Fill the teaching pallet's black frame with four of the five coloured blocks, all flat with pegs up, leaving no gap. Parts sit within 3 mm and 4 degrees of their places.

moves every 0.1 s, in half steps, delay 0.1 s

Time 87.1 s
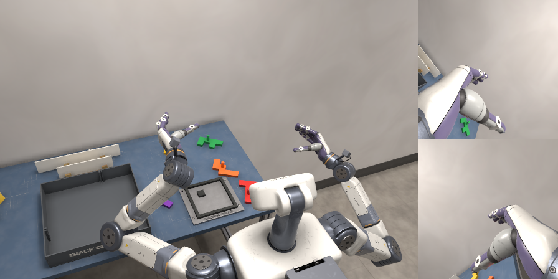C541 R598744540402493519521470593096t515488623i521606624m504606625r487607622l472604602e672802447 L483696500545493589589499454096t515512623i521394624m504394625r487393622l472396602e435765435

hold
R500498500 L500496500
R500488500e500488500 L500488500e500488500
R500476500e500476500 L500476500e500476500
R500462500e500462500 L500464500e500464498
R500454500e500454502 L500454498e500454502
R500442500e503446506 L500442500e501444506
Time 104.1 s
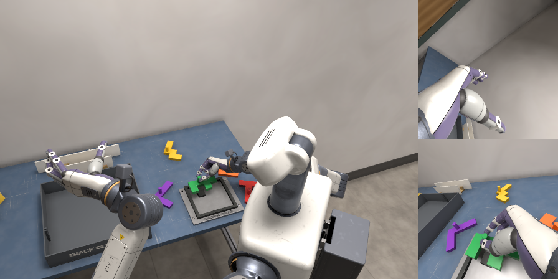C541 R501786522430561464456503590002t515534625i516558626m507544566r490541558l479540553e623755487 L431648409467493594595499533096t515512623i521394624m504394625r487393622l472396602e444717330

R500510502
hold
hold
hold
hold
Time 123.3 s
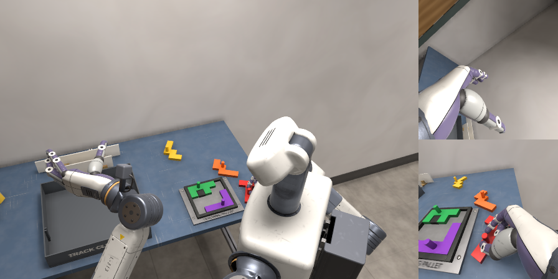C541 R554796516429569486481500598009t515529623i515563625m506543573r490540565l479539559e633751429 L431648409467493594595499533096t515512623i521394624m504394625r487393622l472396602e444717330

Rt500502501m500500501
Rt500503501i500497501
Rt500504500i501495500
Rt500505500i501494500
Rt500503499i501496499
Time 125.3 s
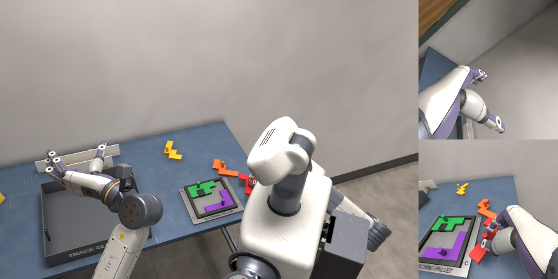C541 R554784516429569486481500598002t516534625i516559626m507544565r490541558l478541552e636747429 L431648409467493594595499533096t515512623i521394624m504394625r487393622l472396602e444717330

R498478502500480500500
R490472502502468500500
R480474500502462500500
R471480495504460499500e510502565
R464488494504458499500e488530557
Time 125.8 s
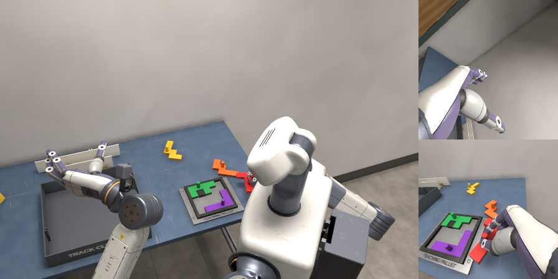C541 R552779516433570474464499593002t516534625i516559626m507544565r490541558l478541552e641743439 L431648409467493594595499533096t515512623i521394624m504394625r487393622l472396602e444717330

R462492493502458502500e473546556
R464494492502458502500e479534563
R466498494502458502500
R466498494504458499500
R466498494502458500500
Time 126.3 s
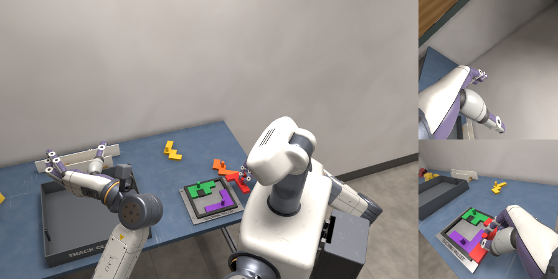C541 R544777513445570455434497575002t516534625i516559626m507544565r490541558l478541552e638750454 L431648409467493594595499533096t515512623i521394624m504394625r487393622l472396602e444717330

R466498494502458502500
R466498494502458502500
R464498494502458502500
R466500494502458502500
R466500492502458502500
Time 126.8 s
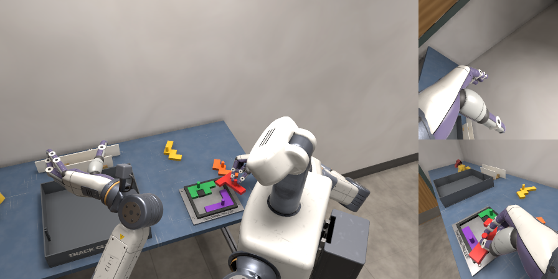C541 R537777511463571440412495548002t516534625i516559626m507544565r490541558l478541552e634751473 L431648409467493594595499533096t515512623i521394624m504394625r487393622l472396602e444717330

R466500492502458502500
R466498492502458502500
R466500492503458504500
R466500492501458504500
R464500492500458502500
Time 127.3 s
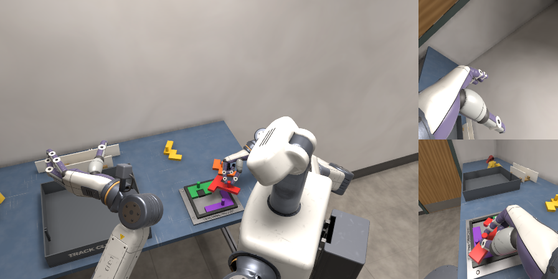C541 R529777509485572432401493514002t516534625i516559626m507544565r490541558l478541552e625750491 L431648409467493594594499533096t515512623i521394624m504394625r487393622l472396602e444717330

R464500492502458502500
R464502490502458502500
R466504490501458504500
R463506488501458504500
R463508488501460504500t499507498i502490497m500501500r500501500
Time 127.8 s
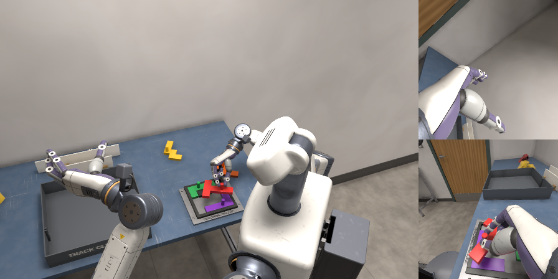C541 R522778507509572431403491478002t516534625i516559626m507544565r490541558l478541552e611748507 L431648409467493594594499533096t515512623i521394624m504394625r487393622l472396602e444717330

R463512488500460502500
R466518490500460502500
R474524492500462502500
R485528495500468502500
R493530497500476502500
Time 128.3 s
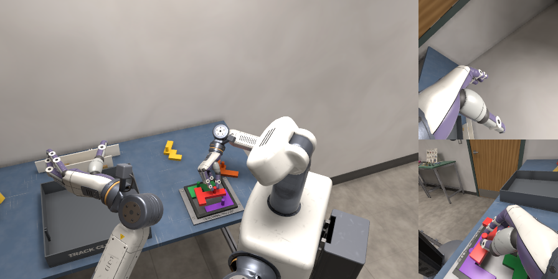C541 R514782504530573438416489447003t515534625i516558626m507545565r490542558l478541552e593750516 L431648409467493594594499533096t515512623i521394624m504394625r487393622l472396602e444717330

R498528498500484502500
R500524500
R500518500
R500510500
hold
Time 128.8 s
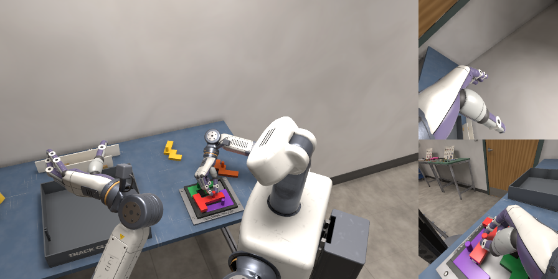C541 R514788504536573442423489437003t515534625i516558626m507545565r490542558l478541552e586752516 L431648409467493594595499533096t515512623i521394624m504394625r487393622l472396602e444717330

hold
hold
hold
R500500500502504502500
R500500500504510501500
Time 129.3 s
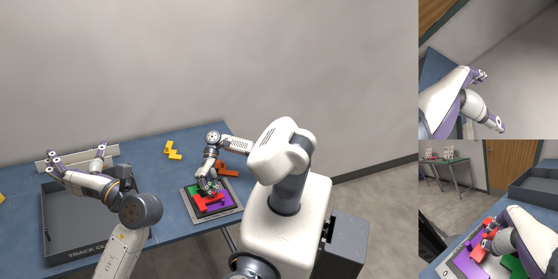C541 R514788504536573442423489437003t515534625i516558626m507545565r490542558l478541552e586753516 L431648409467493594595499533096t515512623i521394624m504394625r487393622l472396602e444717330

R500502498506512501500
R500504498
R500506500
R500508500
R500512500
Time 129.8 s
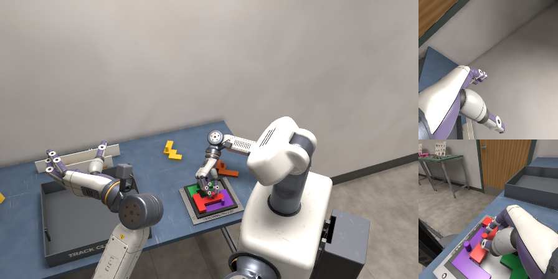C541 R514789504532575443419490442003t515534625i516558626m507545565r490542558l478541552e589752515 L431648409467493594595499533096t515512623i521394624m504394625r487393622l472396602e444717330

R500512500
R500510498
R500510498
R499510496
R500510498
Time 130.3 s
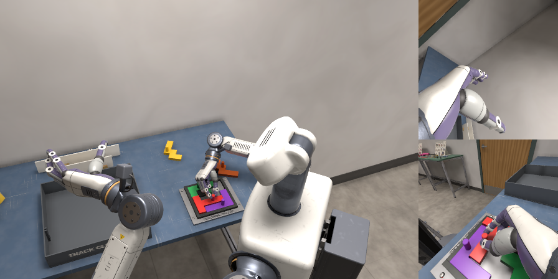C541 R514792504532575443419490442003t515534625i516558626m507545565r490542558l478541552e589753515 L431648409467493594595499533096t515512623i521394624m504394625r487393622l472396602e444717330

R500508498
hold
Rt501507498i501491497
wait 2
Rt500504499i500496499
Rt499500500i500501500
Rt500498500i500502500
Rt500496500i500504500
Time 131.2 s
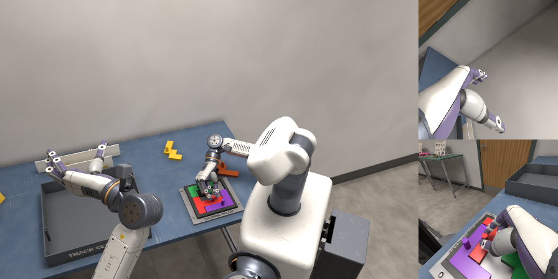C541 R514793504532575443419490442005t515533625i516559626m507545565r490542558l478541552e589754514 L431648409467493594595499533096t515512623i521394624m504394625r487393622l472396602e444717330

Rt500494500i499507500m500500502r500500502l500500502
Rt500497500i499505500m500501503r500498503
Rt500500499i500502499m500499506r500497504l501497503
Rr500498504l501498503
R500486500500502500500t500501500m500500502r500500502l500500503
